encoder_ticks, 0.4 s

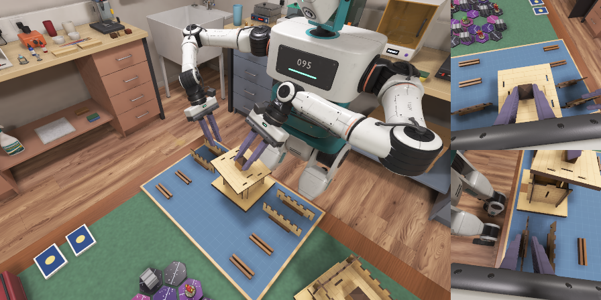R joints 75 75 -87 123 -80 62 -47, 358 -204 86, 0 47 -88, 100 -1 0, 25. L joints 92 24 -93 126 -122 82 99, 429 -3 164, 50 -21 -84, -15 -98 16, 32. Torso joints 320. Base. Camera 833 324 730, -51 -50 -70, -69 72 -2
2898,2900,1054,3447,1143,2750,1508,25,3095,2321,993,3481,655,2979,3177,32,320,0,0,2048

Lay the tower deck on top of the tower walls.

2894,2896,1050,3448,1134,2743,1513,25,3078,2268,981,3505,635,3056,3324,0,325,0,0,2048
